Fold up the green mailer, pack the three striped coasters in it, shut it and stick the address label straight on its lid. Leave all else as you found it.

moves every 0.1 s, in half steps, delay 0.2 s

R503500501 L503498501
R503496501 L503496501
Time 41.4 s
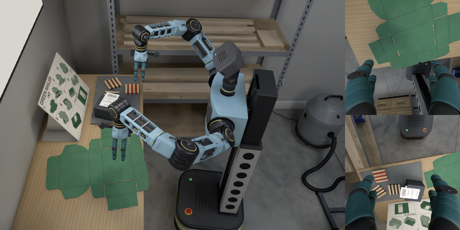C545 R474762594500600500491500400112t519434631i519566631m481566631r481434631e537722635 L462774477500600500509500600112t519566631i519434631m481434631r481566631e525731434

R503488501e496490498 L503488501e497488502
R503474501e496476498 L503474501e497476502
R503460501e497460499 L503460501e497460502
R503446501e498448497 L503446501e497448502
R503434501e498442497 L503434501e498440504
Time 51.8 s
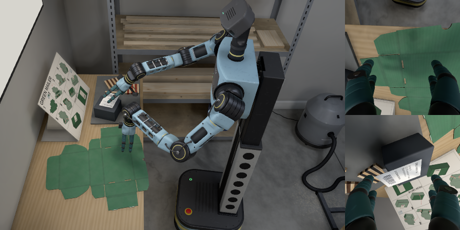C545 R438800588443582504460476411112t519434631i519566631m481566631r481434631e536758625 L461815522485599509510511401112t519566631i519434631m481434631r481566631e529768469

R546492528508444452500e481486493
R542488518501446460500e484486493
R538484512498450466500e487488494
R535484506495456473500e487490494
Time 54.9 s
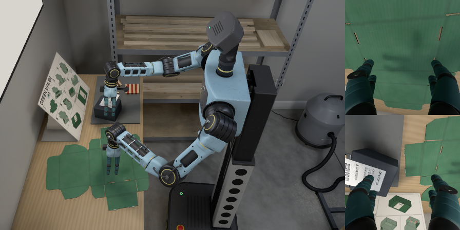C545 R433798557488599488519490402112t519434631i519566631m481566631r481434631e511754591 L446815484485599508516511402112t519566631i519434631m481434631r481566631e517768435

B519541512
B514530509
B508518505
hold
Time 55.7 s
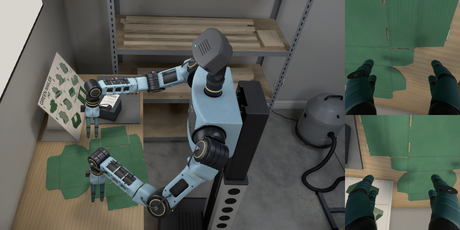C545 R419797524489599487524490403112t519434631i519566631m481566631r481434631e495755563 L436815452484598507521511403112t519566631i519434631m481434631r481566631e509768407

hold
hold
hold
hold
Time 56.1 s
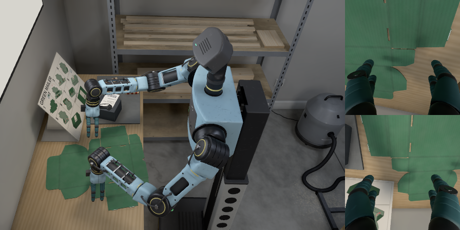C545 R419798524489599487524490403112t519434631i519566631m481566631r481434631e494754563 L435815452484599507521511403112t519566631i519434631m481434631r481566631e509768407

hold
hold
hold
Lt500503499i500497499m500497499r500503499
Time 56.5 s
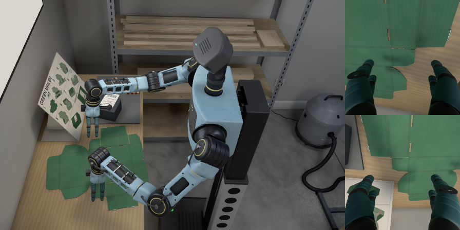C545 R419798525489598487524490403112t519434631i519566631m481566631r481434631e495754563 L435815452484599507521510403112t519566631i519434631m481434631r481566631e509768407

Lt500512494i500488494m500488494r500512494
Lt500521487i500478487m500478487r500522487
Lt500523484i500476484m500476484r500524484
Lt500517488i500482487m500482487r500518487
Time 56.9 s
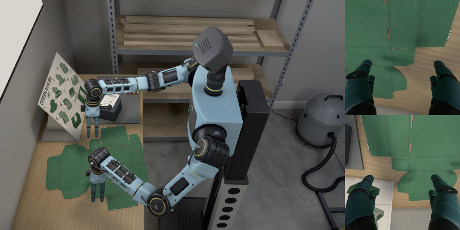C545 R419798524489598487524490403112t519434631i519566631m481566631r481434631e494754563 L435815452484599507521511403112t519574628i519427628m481427628r481573628e509768407

hold
Li500496496m500496496
hold
hold
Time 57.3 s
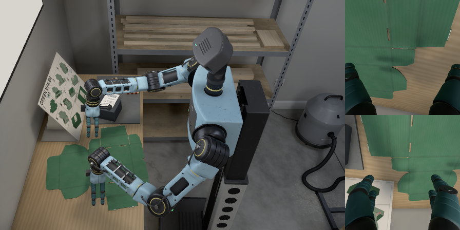C545 R419798524489598487524490403112t519434631i519566631m481566631r481434631e494754563 L435815452484599507521511403112t519594613i519406614m481406614r481594614e509768407

Rt500497499i500504499m500504499r500497499
Rt500488494i500512494m500512494r500488494
Rt500479487i500521487m500521487r500478487
Rt500477484i500524484m500524484r500476484
Rt500483488i500518487m500518487r500482487
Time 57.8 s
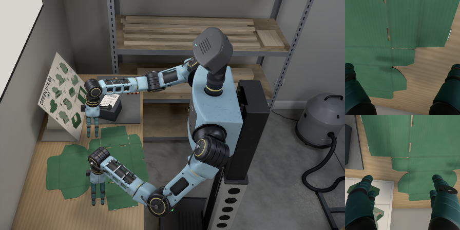C545 R419798524489598487524490403112t519430629i519570630m481570630r481431630e494754563 L435815452484599507521511403112t519595613i519406613m481406613r481595613e509768407

hold
Ri500504496m500504496r500496496
hold
Rt500504503i500497502m500497502r500503502 Lt500496503i500504503m500504503r500496503
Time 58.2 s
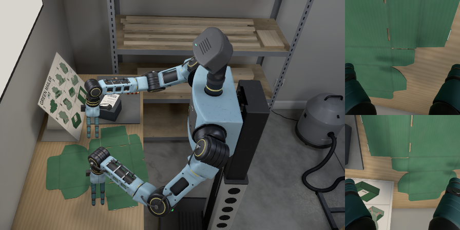C545 R419798524489598487524490403112t519406613i519593615m481593615r481407614e494754563 L435815452484599507521511403112t519595613i519406613m481406613r481595613e509768407

R503504501t500514508i500487508m500487508r500513508 L502502499t500486509i500513509m500513509r500486509
R503514501t500512508r500513509 L502504499i500513509m500513509
R502524499t500512507i500489506m500489506r500513508 L502508499t500489507i500513508m500513508r500489506
R502532499t500512508i500489507m500489507r500512507 L503508501t500489506i500510506m500510506r500490506
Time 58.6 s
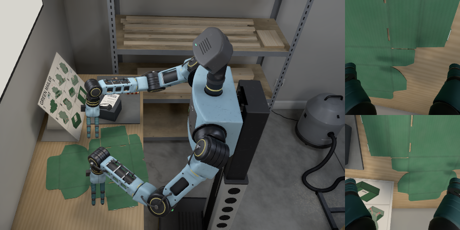C545 R419798524489598487524490403112t519411617i519590617m481590617r481410616e495754563 L435815452484599507521511403112t519589617i519411617m481411617r481590617e509768407

R502540499t500512507i500488507m500488507r500510506 L503510501t500487508i500509505m500509505r500489507
R503546498t500511506i500488507m500488507r500512507 L504512500t500489507i500512507m500512507r500488508
R504554500t500505503i500495503m500495503r500504503 L503514498t500496502i500510505m500510505r500492504
R503558501t500503502i500497502m500497502r500504502 L503514498t500498501i500501501m500501501r500498501
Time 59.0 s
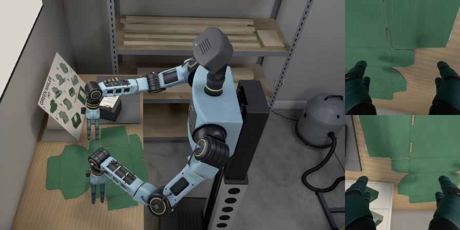C545 R419802524489599487524490403112t519427627i519576625m481576625r481425626e495755562 L435816452484598507521511403112t519573627i519424625m481424625r481576625e509768408

R503560501i500497502m500497502r500503502 L502514499t500494502i500506502m500507502r500491503
R502558499 L502514499t500479506i500527506m500528506r500470507
R503552498t500506502i500493503m500493503r500508503 L502514499t500497502i500502501m500502501r500498501
R503546498t500501500i500499501m500499501r500501501 L503512498t500506498i500495499r500507498
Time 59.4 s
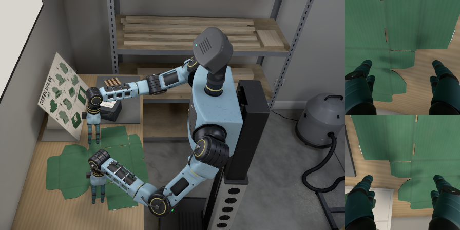C545 R419811524489599487524490403112t519433631i519569629m481569629r481431629e496757561 L436819452484599507521511403112t519566630i519432630m481432630r481568630e509768408

R502538499t500499500 L504512500
R503532501500500500500i500501500m500501500 L503510501
R503526501 L503512501
R504524500 L503516501r500501500
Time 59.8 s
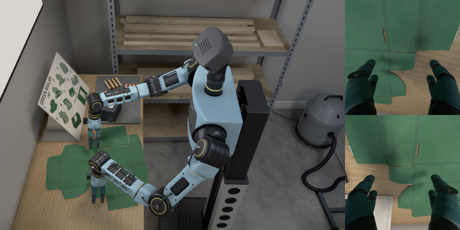C545 R419819524489599487524490403112t519435631i519566631m481566631r481434631e497759559 L436821452484599507521511403112t519564631i519436632m481436631r481564632e510768408

R504522500 L504520500m500499500
R507522500 L507522500
R522516501500502500500 L516516499500502500500
R542510499500506500500 L528510496500506500500
